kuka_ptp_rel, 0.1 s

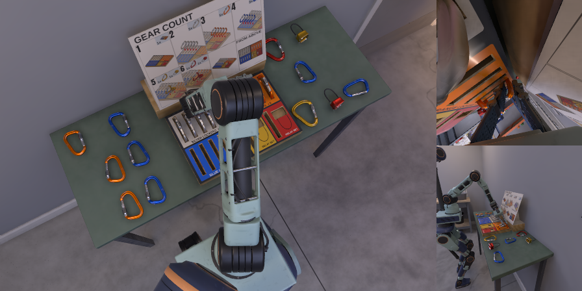R joints 27 47 20 114 -106 65 -2, 515 -316 59, 19 -84 -51, 92 -2 39, 19. Torso joints 355. Base. Camera 30 56 1143, 28 -15 -95, -47 -88 0

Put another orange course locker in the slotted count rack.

PTP_REL {A1 -0.30, A2 -0.33, A3 0.19, A4 0.07, A5 0.54, A6 0.20, A7 -0.24}
GRIP(19.0)
